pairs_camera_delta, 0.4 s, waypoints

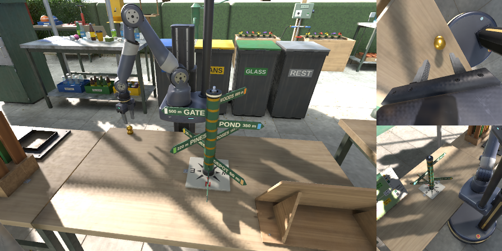R -352 -35 1212, 3 83 55, 43 -51 75, 52. Base. Camera 729, 0 -84 -54

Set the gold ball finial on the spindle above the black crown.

position x=-15 y=+7 z=+27 rotation rx=-0.7 ry=+3.8 rz=+4.2 | base forward=+0 left=+0 turn_left=+0.0
